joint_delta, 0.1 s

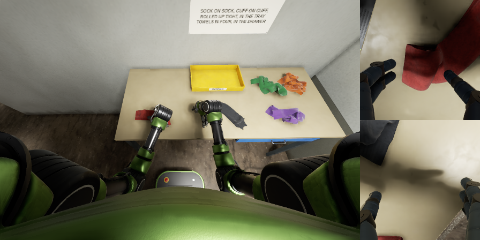R joints -8 1 103 16 -67 156, 523 -131 877, 0 0 -100, -86 -51 0, 126, tips 0 -75 145, 12 74 147, -12 74 147. L joints -21 -1 104 -31 -73 -133, 501 121 873, 4 2 -100, 91 42 5, 80, tips 0 49 146, 12 -48 147, -12 -48 147. Torso joints 688. Base. Head 0 63. Camera 96 0 1674, 45 0 -89, 0 -100 0

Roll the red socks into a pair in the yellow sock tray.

Rt500500500i500500500m500500500 L493487485477535529501t500500500i500500500m500500500 B500500500 E500500
